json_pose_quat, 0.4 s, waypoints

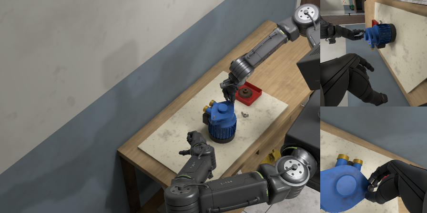R 478 -195 173, -22 15 -97, 80 -54 -26, 20, tips 10 22 105, 20 54 105, 6 55 105, -9 34 56, -18 33 50. L 479 112 204, 77 3 -63, -3 100 0, 40, tips 13 -3 105, 12 -75 106, 5 -36 62, -9 -34 55, -18 -33 50. Base. Camera -163 1045 1623, 43 -53 -73, -82 -58 -6
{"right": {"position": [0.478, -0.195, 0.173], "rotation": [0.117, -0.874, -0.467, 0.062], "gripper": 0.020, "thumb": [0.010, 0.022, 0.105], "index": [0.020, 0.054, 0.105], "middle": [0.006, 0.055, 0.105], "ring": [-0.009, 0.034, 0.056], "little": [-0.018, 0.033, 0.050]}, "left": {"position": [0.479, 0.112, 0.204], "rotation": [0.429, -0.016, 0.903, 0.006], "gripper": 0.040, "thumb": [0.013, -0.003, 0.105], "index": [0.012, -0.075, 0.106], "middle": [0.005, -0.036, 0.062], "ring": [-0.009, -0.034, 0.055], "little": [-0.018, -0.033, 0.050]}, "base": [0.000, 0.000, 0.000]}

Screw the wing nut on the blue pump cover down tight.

{"right": {"position": [0.479, -0.197, 0.173], "rotation": [0.124, -0.959, -0.252, 0.035], "gripper": 0.005, "thumb": [0.016, 0.029, 0.104], "index": [0.020, 0.055, 0.106], "middle": [0.005, 0.052, 0.105], "little": [-0.018, 0.033, 0.051]}, "left": {"thumb": [0.013, -0.004, 0.105], "index": [0.013, -0.075, 0.106]}}
